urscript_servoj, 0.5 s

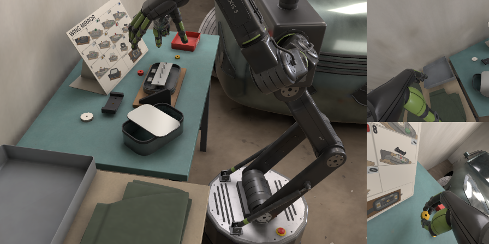R joints 101 60 -122 98 -115 92 -47, 451 -449 904, -2 0 -100, -4 -100 0, 16, tips 16 32 124, 24 64 126, 6 63 126, -10 42 56, -22 41 51. L joints 125 55 -67 75 83 -110 19, 459 381 1353, 0 0 -100, -100 0 0, 96, tips 15 12 123, 21 -106 124, 4 -106 125, -13 -107 122, -28 -104 102. Torso joints 431. Base. Camera 474 1226 1791, -7 -77 -63, -100 8 1
servoj([1.7688, 1.0553, -2.1311, 1.7162, -2.0120, 1.6100, -0.8258]) # right
rq_move(211) # right
set_thumb([0.016, 0.032, 0.124]) # right
set_index([0.024, 0.064, 0.126]) # right
set_middle([0.006, 0.063, 0.126]) # right
set_ring([-0.010, 0.042, 0.056]) # right
set_little([-0.022, 0.041, 0.051]) # right
servoj([2.1826, 0.9534, -1.1730, 1.3098, 1.4513, -1.9222, 0.3318]) # left
rq_move(0) # left
set_thumb([0.015, 0.012, 0.123]) # left
set_index([0.021, -0.106, 0.124]) # left
set_middle([0.004, -0.106, 0.125]) # left
set_ring([-0.013, -0.107, 0.122]) # left
set_little([-0.028, -0.104, 0.102]) # left
set_torso([0.431])
set_base([0.000, 0.000, 0.0000])

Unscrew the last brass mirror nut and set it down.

servoj([1.6314, 1.0077, -2.1504, 1.6490, -2.0678, 1.4941, -0.7488]) # right
rq_move(252) # right
set_thumb([0.017, 0.053, 0.116]) # right
set_index([0.021, 0.051, 0.121]) # right
set_middle([0.006, 0.054, 0.122]) # right
set_ring([-0.010, 0.043, 0.056]) # right
set_little([-0.021, 0.041, 0.051]) # right
set_base([0.000, 0.000, -0.0001])
